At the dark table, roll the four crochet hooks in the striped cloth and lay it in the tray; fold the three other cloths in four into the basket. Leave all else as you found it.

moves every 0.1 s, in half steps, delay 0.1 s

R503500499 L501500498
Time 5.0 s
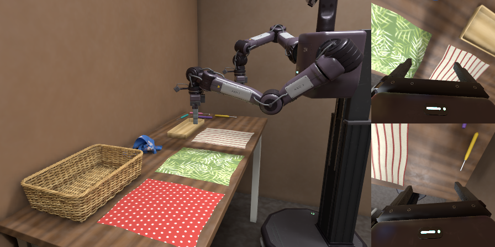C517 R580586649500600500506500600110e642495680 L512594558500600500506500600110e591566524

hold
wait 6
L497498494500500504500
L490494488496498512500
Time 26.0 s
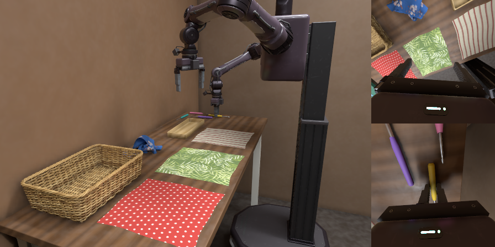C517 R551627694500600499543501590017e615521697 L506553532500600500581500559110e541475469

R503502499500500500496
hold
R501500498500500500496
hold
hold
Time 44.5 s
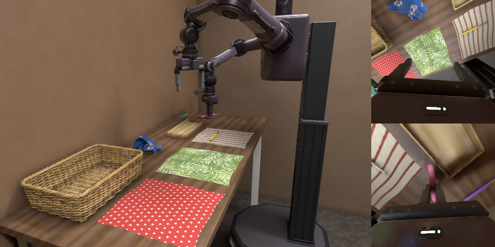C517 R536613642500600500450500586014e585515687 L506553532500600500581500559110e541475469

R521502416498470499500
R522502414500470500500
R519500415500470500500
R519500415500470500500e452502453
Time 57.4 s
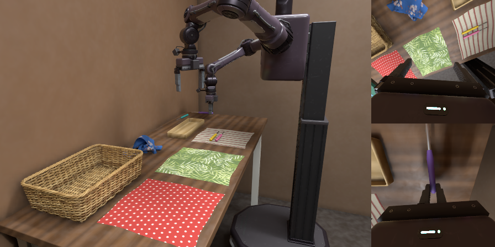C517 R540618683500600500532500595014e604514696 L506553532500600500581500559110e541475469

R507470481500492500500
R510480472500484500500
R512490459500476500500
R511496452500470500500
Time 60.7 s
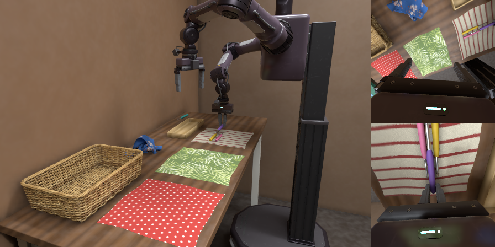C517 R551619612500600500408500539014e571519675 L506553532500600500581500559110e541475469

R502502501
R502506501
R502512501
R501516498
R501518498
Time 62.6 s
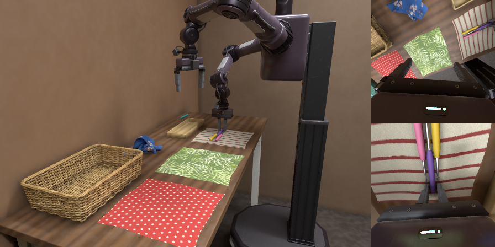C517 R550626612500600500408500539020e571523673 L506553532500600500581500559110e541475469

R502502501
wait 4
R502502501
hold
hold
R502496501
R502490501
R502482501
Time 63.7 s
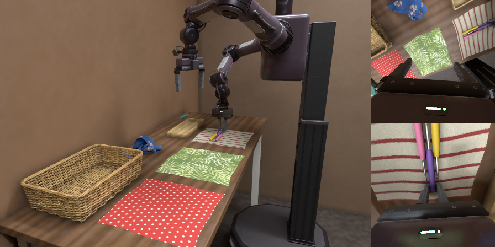C517 R550626612500600500408500539020e572522674 L506553532500600500581500559110e541475469

R501476503500500500504
R497470510
R492466520500502500513
R481466537
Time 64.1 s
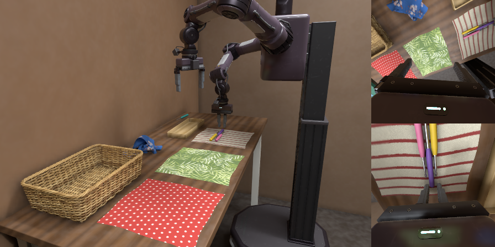C517 R550620614500600500408500539020e572519675 L506553532500600500581500559110e541475469

R473466551500502500511e519464528
R469472560
R465480567499502502500
R464490574501504503500
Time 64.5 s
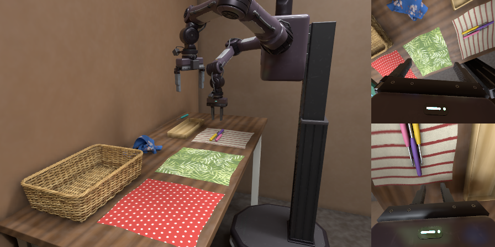C517 R543613625500600500409500541038e577513681 L506553532500600500581500559110e541475469

R462498577503504504500
R461502579503504504500
R461502579501504503500
R462500577501504503500e518486514
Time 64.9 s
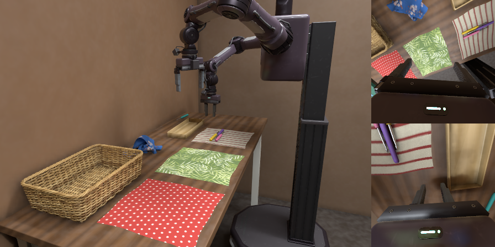C517 R534612643498600501410498543038e583510687 L506553532500600500581500559110e541475469

R461500579502504505500e511488508
R461502579
R462502577501504503500
R462502577501504503500
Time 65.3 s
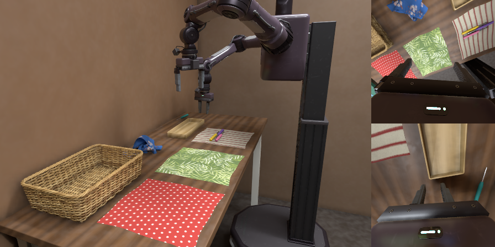C517 R526612660495600502411495546038e586508689 L506553532500600500581500559110e541475469

R459500578502504505500
R461500579502504505500
R462500577503504504500
R460502576503504504500
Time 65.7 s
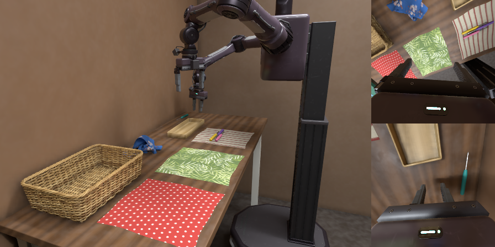C517 R517612678493600503413492548038e586508689 L506553532500600500581500559110e541475469

R461504575
R468506567501502503500
R470510557501502503500
R473518543501502503500
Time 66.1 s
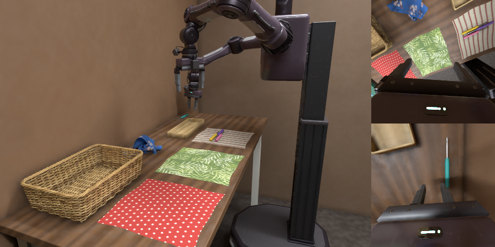C517 R508613694491600503414491550038e582510686 L506553532500600500581500559110e541475469

R474522532
R477524526
R482522522
R486516518
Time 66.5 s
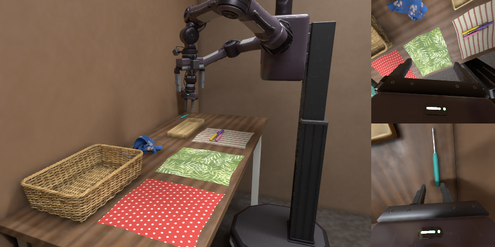C517 R503617701491600503414490551038e574515679 L506553532500600500581500559110e541475468

R492510511
R497506505
hold
hold
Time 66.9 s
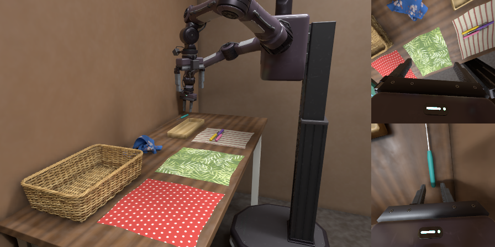C517 R501619704490599504414490550038e570518673 L506553532500600500581500559110e541475468

hold
hold
hold
R504498497
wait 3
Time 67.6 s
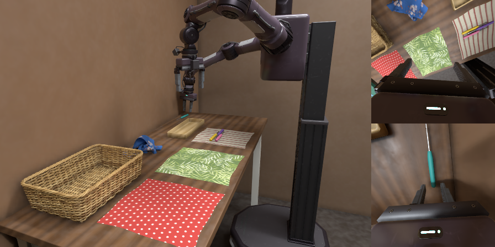C517 R501619703490599504414490551038e570518674 L506553532500600500581500559110e541475468

R503504499
R503508499
R501512498
R500516500
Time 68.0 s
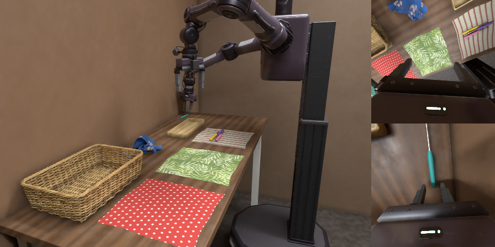C517 R501620703490599504414490551038e570519673 L506553532500600500581500559110e541475468

R500518500
R500520500
R500518500e490516479
R502516501
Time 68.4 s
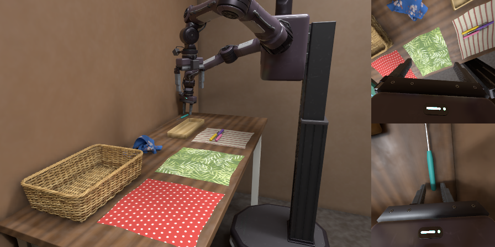C517 R500624703490599504414490551038e568523669 L506553532500600500581500559110e541475468

R502512501
R503508499
R501504498
hold
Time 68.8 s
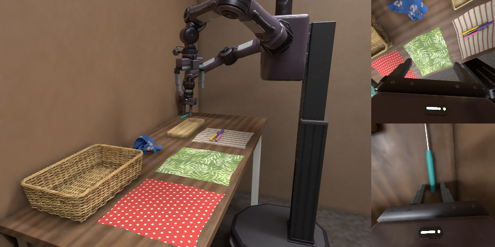C517 R500626704490599504414490551038e567525666 L506553532500600500581500559110e541475468

hold
hold
R503500499500500500496
hold
hold
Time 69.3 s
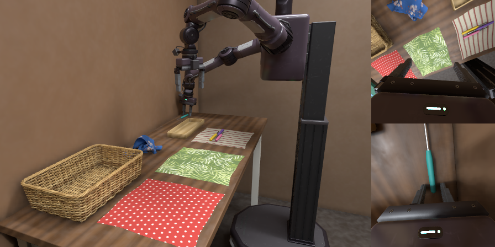C517 R500626704490599504414490551038e566526665 L506553532500600500581500559110e541475468

hold
hold
R503500499500500500496
hold
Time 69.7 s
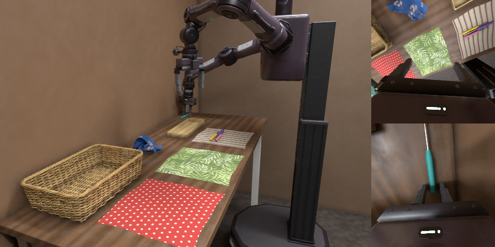C517 R500626704491599504414490551034e566526665 L506553532500600500581500559110e541475468

R503500499502500501496
R504500500
R504500500500500500496
hold
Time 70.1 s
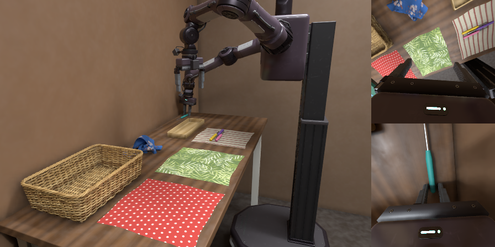C517 R500626704490599504414489551026e567525666 L506553532500600500581500559110e541475468

R504500497500500500496
hold
R503500499500500500496
hold
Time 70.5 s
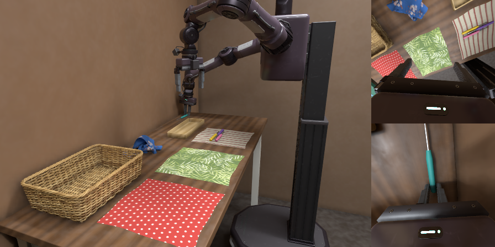C517 R500626704491599504414490551018e567525666 L506553532500600500581500559110e541475468

R503500499500500500496
hold
R504500497499500502496
hold
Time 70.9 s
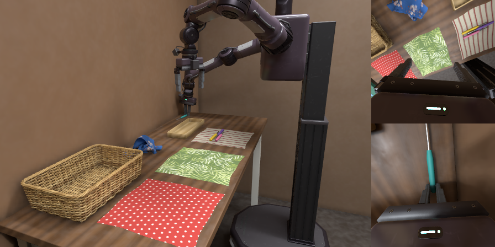C517 R500626704491599504414490551014e566526665 L506553532500600500581500559110e541475468

R503500499
hold
hold
R505496498
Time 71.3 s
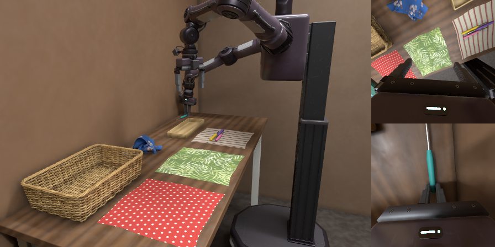C517 R500626704490599504414490551014e567525666 L506553532500600500581500559110e541475468

R508488497
R511474497
R513466493
R513462493
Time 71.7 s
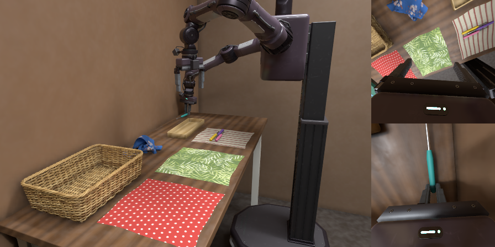C517 R501624703490599504414489551014e569521671 L506553532500600500581500559110e541475468

R514460491
R514460489
R516464486
R523472474501498498500
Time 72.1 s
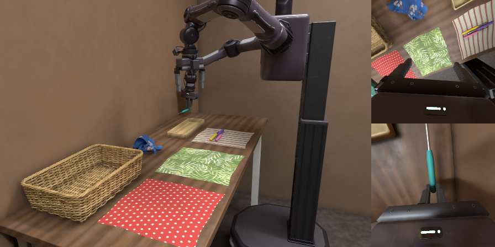C517 R503615702490599504414489551014e575514680 L506553532500600500581500559110e541475468

R529482457499498497500
R538492441499498497500
R543500430499498497500
R543502426498496499500e522490518
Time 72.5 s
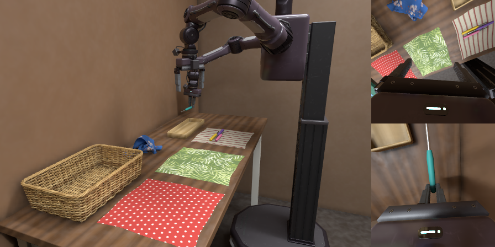C517 R509610693491600504414491550014e582509686 L506553532500600500581500559110e541475468

R546502425497496496500
R546502425497496496500
R544504424
R545504426499498497500
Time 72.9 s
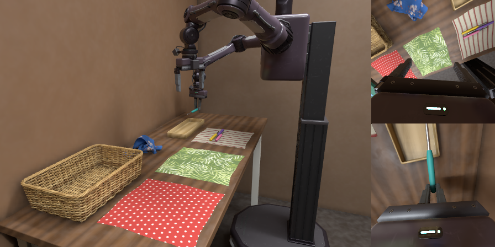C517 R519610676493600503412492547014e588508690 L506553532500600500581500559110e540475469

R545502426497496496500
R543502426497496496500
R544502424
R544502424499496497500e491502495
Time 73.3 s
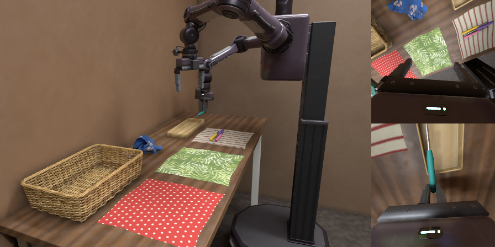C517 R528611659495600501411495545014e589509691 L506553532500600500581500559110e540475469

R545504426e488502494
R545504426497496496500e483506489
R546502425
R543502426499498497500
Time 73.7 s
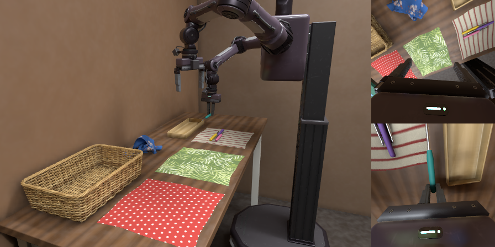C517 R538611643497600500410497543014e587510689 L506553532500600500581500559110e541475469

R543502426499496497500
R545502426499496497500
R544506428497498496500
R538510436498498499500
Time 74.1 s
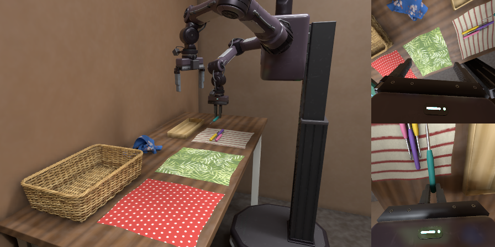C517 R547611626499600500409499541014e581513685 L506553532500600500581500559110e540475469

R536516444498498499500
R530522455e477520475
R524528463e479518476
R519528472
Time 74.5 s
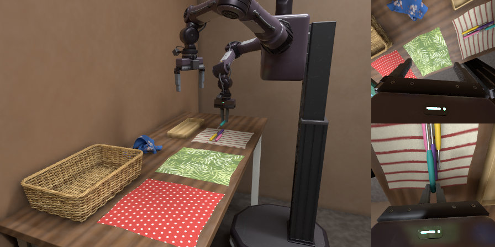C517 R555614613500600499408500540014e576518679 L506553532500600500581500559110e540475469

R515526481
R507524490
R504522497
R502520501
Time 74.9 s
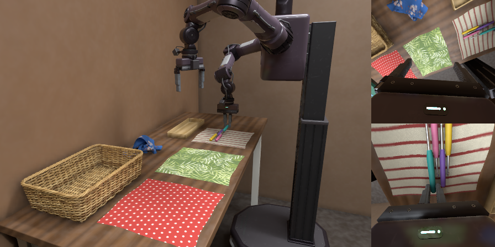C517 R557620609500600499408500540014e573522676 L506553532500600500581500559110e540475469

R502518501
R503518499
R503516499
R502512501
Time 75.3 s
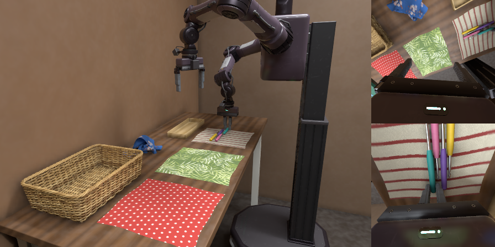C517 R557624609500600499408500540014e573524675 L506553532500600500581500559110e540475469

R500508500
hold
R502502501
hold
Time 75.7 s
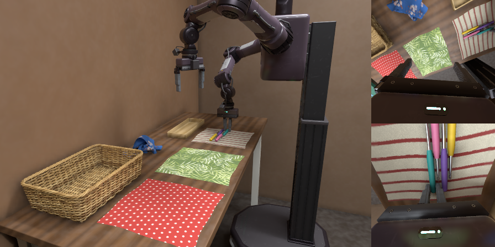C517 R557626609500600499408500540014e574525675 L506553532500600500581500559110e541475469

hold
hold
hold
R502502501
hold
hold
R502502501500500500510
R502504501500500500506
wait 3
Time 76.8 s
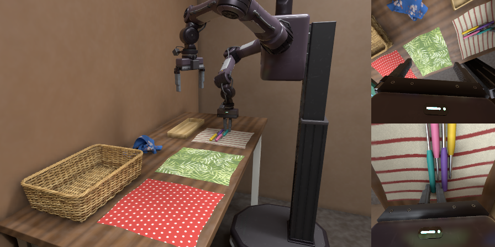C517 R557626609500600499408501540014e574525675 L506553532500600500581500559110e540475469

hold
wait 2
R503496499 L503508506500504500496
R503490499 L503518511500508500487e494492511
R500480500 L504528518500512500500
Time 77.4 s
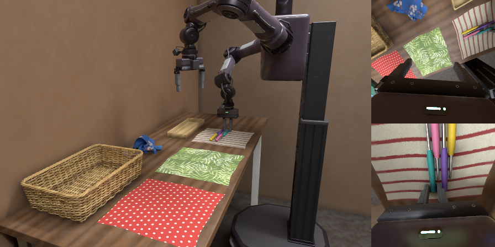C517 R558626609500600499408501540020e574525675 L506553533500600500581500558110e540475469

R499474502 L507536526500516500478
R499474502 L508546533500522500500
R496476503500500500504 L507552538502526501489
R491482504 L509556543502528501500
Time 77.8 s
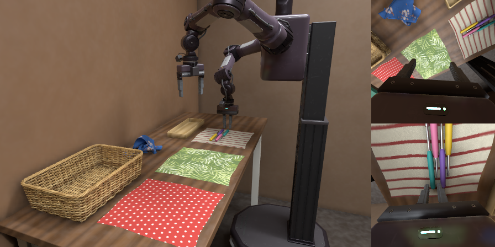C517 R557620609500600498408500540020e574522676 L507561538500600500588500548088e536474474

R486488506502500501508 L511558548500530500492e463502549
R483492507 L512560551500532500500e462502555
R483492507500498500503 L511562553502534501491e462520552
R483494507 L511562553502534501500
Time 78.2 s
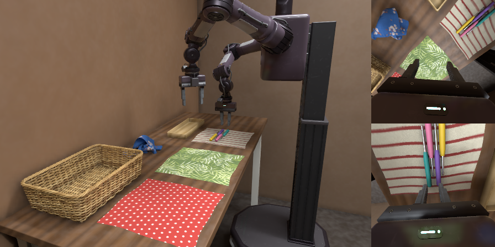C517 R554617610500600499408500540028e573520676 L508574549500600500597500526071e528475484

R483494507501500498503 L512562551502534501492
R482494509e493486496 L512562551500532500500
R480494508 L512560551500532500493
R476496508 L512560551502530501500
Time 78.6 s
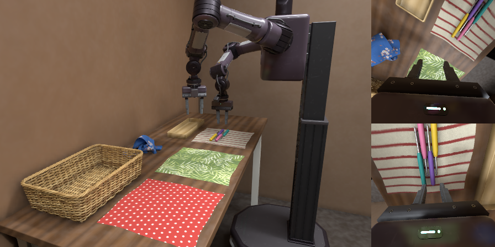C517 R550615612501600500408501539034e572518676 L511588560501600500600499500054e521481497

R472498510502500501500 L512560551502528501496
R465500511 L512558551501526503500e484528566
R460504513500500500503 L513558549500524500495e488530570
R459506515 L511558548500522500500
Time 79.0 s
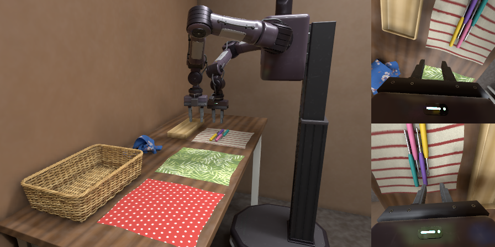C517 R543614614500600500408500539034e571516675 L513601572500600500598500478043e516488512

R460508513 L510558546502520501500
R466514509 L509552539502516501500e497544541
R474520507 L508548529500512500500
R480528503 L505544521
